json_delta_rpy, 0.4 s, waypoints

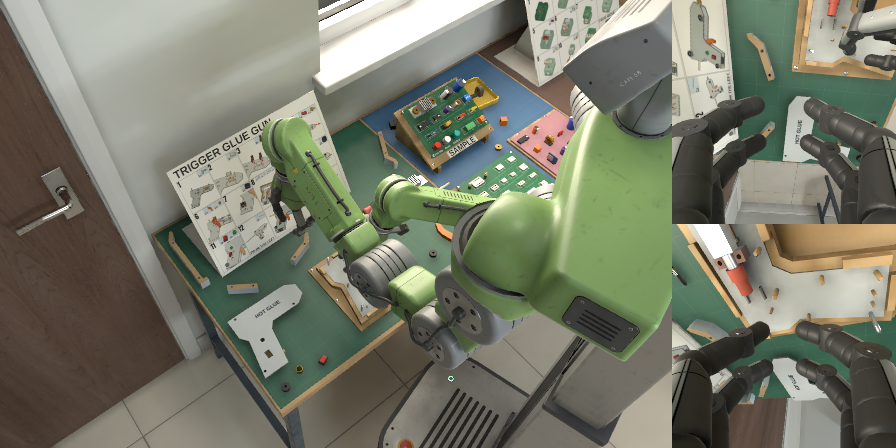R 429 16 844, 29 21 -93, -83 54 -13, 20, tips 18 -19 146, 18 17 146, -18 18 146, -18 -18 146. L 551 62 958, 0 0 -100, -98 20 0, 32, tips 18 24 147, 18 -24 147, -18 -23 147, -18 23 147. Base. Camera 14 621 2009, 35 -46 -81, -80 -60 0

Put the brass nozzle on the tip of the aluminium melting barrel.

{"right": {"position": {"x": -11.3, "y": 136.3, "z": -13.5}, "rotation": {"roll": 21.3, "pitch": -9.9, "yaw": -18.8}, "grip": 0.19, "thumb": {"thumb_x": 0.0, "thumb_y": -1.3, "thumb_z": 0.3}, "index": {"index_x": 0.0, "index_y": 2.0, "index_z": 0.4}, "middle": {"middle_x": 0.0, "middle_y": 1.5, "middle_z": 0.3}, "ring": {"ring_x": 0.0, "ring_y": -2.2, "ring_z": 0.4}}, "left": {"position": {"x": -0.2, "y": -0.3, "z": -0.3}, "rotation": {"roll": 0.0, "pitch": 0.0, "yaw": -0.1}, "thumb": {"thumb_x": 0.0, "thumb_y": 0.5, "thumb_z": 0.1}, "index": {"index_x": 0.0, "index_y": 0.2, "index_z": 0.0}, "middle": {"middle_x": 0.0, "middle_y": -0.1, "middle_z": -0.1}, "ring": {"ring_x": 0.0, "ring_y": 0.1, "ring_z": -0.1}}, "base": {"forward": 0.0, "left": -0.1, "turn_left": 0.0}}
